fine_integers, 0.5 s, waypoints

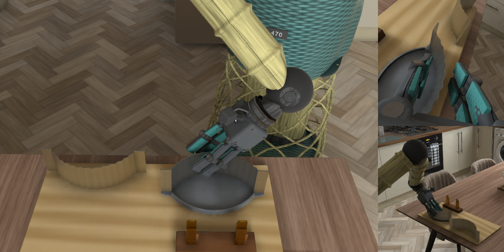R 668 -38 74, 36 -59 -72, -84 -55 3, 39. Camera 1210 147 710, -67 -27 -69, -39 92 2
66802,-3834,7356,22963,-12257,9054,3944

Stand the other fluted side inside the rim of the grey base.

68832,-7461,12860,23454,-11813,9214,3944
